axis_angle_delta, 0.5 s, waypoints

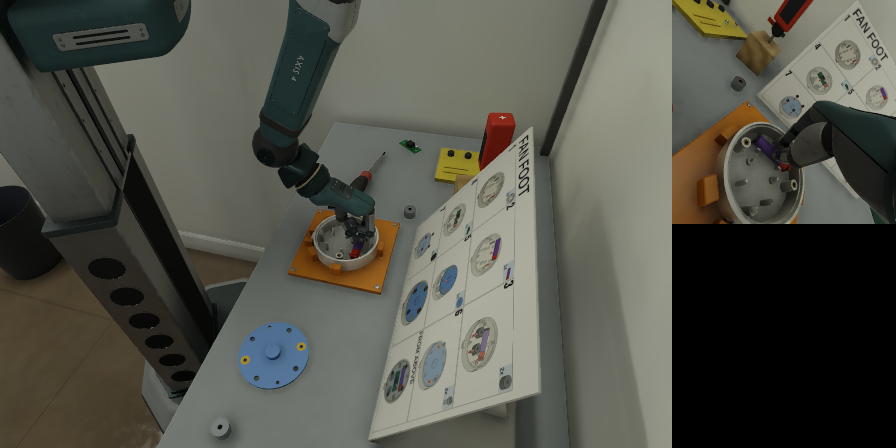R 369 -179 43, 6 -11 -99, 88 -46 11, 0, tips 13 41 124, 17 51 125, 6 44 70. Base. Camera 248 -704 632, 11 69 -71, 98 -21 -5

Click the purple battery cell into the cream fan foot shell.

position: -0.1 -0.1 1.4; rotation: -0.14 0.22 -0.97 0.3; thumb: 0.3 1.2 -0.4; index: 0.2 -1.1 -0.4; middle: 0.0 0.0 -0.1
base: 0.0 0.0 0.0
